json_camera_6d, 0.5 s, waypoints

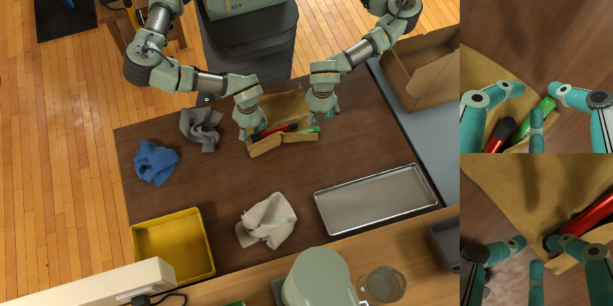R 62 -75 1252, 8 42 91, 60 71 -37, 29, tips 0 -22 147, 20 11 147, -20 11 147. L 292 -122 1258, 14 41 90, 97 12 -21, 32, tips 0 24 146, 21 -12 147, -21 -11 146. Base. Camera 1953, -7 -41 -91
{"right": {"position": [0.062, -0.075, 1.252], "rotation": [0.797, -0.572, 0.194, 0.600, 0.707, -0.375], "gripper": 0.029, "thumb": [0.000, -0.022, 0.147], "index": [0.020, 0.011, 0.147], "middle": [-0.020, 0.011, 0.147]}, "left": {"position": [0.292, -0.122, 1.258], "rotation": [0.197, -0.904, 0.379, 0.970, 0.124, -0.207], "gripper": 0.032, "thumb": [0.000, 0.024, 0.146], "index": [0.021, -0.012, 0.147], "middle": [-0.021, -0.011, 0.146]}, "base": [0.000, 0.000, 0.000]}

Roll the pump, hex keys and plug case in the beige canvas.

{"right": {"position": [0.060, -0.059, 1.239], "rotation": [0.547, -0.779, 0.306, 0.834, 0.474, -0.284], "gripper": 0.029, "thumb": [0.000, -0.022, 0.147], "index": [0.020, 0.011, 0.147], "middle": [-0.019, 0.011, 0.146]}, "left": {"position": [0.311, -0.112, 1.251], "rotation": [0.600, -0.753, 0.270, 0.792, 0.510, -0.337], "gripper": 0.033, "thumb": [0.000, 0.025, 0.146], "index": [0.021, -0.012, 0.147], "middle": [-0.021, -0.012, 0.147]}, "base": [0.000, 0.000, 0.000]}
